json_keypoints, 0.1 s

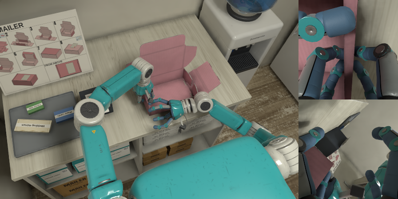R 402 19 934, 17 96 -23, -4 24 97, 93, tips 0 -53 123, 53 0 123, 0 53 123, -54 0 123. L 522 16 894, 0 -6 -100, -71 70 -4, 13, tips 0 17 120, 10 0 120, 0 -10 119, -16 0 120. Base. Camera -70 240 1901, 48 -20 -85, -35 -94 2
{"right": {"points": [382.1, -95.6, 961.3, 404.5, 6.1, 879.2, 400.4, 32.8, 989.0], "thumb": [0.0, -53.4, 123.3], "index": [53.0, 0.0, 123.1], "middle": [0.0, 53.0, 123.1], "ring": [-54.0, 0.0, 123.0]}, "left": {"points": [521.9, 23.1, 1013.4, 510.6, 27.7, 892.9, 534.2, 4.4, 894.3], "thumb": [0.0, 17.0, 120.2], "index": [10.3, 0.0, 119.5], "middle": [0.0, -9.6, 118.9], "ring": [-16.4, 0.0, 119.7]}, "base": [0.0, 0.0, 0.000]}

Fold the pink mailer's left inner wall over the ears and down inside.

{"right": {"points": [383.9, -95.4, 952.9, 403.0, 5.5, 868.9, 402.8, 33.4, 978.5], "thumb": [0.0, -53.2, 123.3], "index": [52.9, 0.0, 122.7], "middle": [0.0, 53.2, 122.6], "ring": [-52.1, 0.0, 123.8]}, "left": {"points": [522.2, 22.4, 1013.0, 509.8, 27.5, 892.5, 534.9, 2.9, 894.0], "thumb": [0.0, 18.5, 120.3], "index": [11.9, 0.0, 119.6], "middle": [0.0, -11.1, 119.0], "ring": [-17.9, 0.0, 119.7]}, "base": [-0.1, 0.0, 0.000]}
